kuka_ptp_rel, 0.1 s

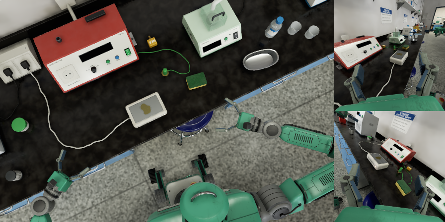R joints 134 84 36 142 -21 2 96, 411 -215 209, 57 81 -15, 82 -55 17, 116. L joints 96 111 80 127 -8 -33 103, 396 413 230, 65 -75 -7, -74 -65 18, 116. Torso joints 225. Base. Camera 265 52 1389, 19 -4 -98, -28 -96 -1

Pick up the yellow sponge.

R: PTP_REL {A1 -1.39, A2 -3.53, A3 0.36, A4 -0.32, A5 1.83, A6 5.67, A7 1.38}
L: PTP_REL {A1 -0.01, A2 0.04, A3 0.04, A4 0.06, A5 -0.03, A6 0.02, A7 0.03}
